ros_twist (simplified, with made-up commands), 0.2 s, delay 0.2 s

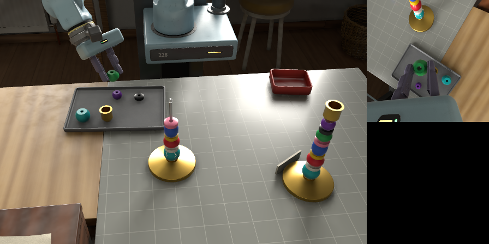R 572 -196 160, 48 39 -78, 64 -77 0, 29. Camera 1293 -91 656, -74 8 -67, 10 100 0

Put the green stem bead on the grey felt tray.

twist: {linear: {x: -0.152, y: -0.131, z: -0.158}, angular: {x: 0.00, y: -0.02, z: 0.22}}
gripper: {position: 0.001}
